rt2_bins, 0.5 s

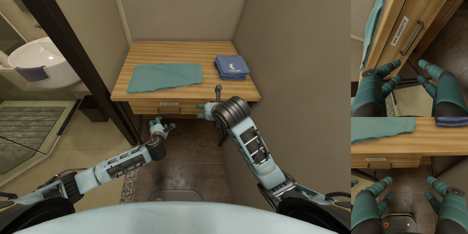R 460 -146 257, 62 0 -78, -1 -100 -1, 65, tips 19 -41 131, 19 41 131, -19 41 131, -19 -41 131. L 482 83 113, 83 4 -55, -45 -52 -72, 34, tips 19 25 131, 19 -25 131, -19 -25 131, -19 25 131. Base. Head 0 55. Camera 125 0 693, 57 0 -82, 0 -100 0

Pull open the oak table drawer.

0 131 127 147 127 134 127 105 128 128 128 128 128 128 128 128 128 128 128 128 146 113 121 170 125 98 177 128 128 128 128 128 128 128 128 128 128 128 128 128 128 128 128 128
